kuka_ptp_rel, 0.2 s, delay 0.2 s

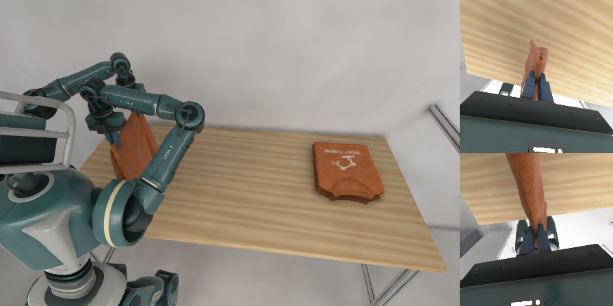R joints 116 24 -77 109 -58 102 87, 312 -44 1181, -1 1 -100, 10 -99 -1, 8. L joints 117 -2 -95 50 -66 102 59, 515 -27 1179, 0 0 -100, 9 -100 0, 8. Torso joints 403. Base. Camera -308 -576 1751, 73 15 -67, 17 -99 -4

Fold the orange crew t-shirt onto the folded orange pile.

R: PTP_REL {A1 1.06, A2 1.20, A3 -0.23, A4 0.52, A5 0.42, A6 0.05, A7 -3.94}
R: GRIP(4.4)
L: PTP_REL {A1 0.67, A2 1.56, A3 0.04, A4 1.99, A5 0.56, A6 -0.11, A7 4.03}
L: GRIP(4.8)
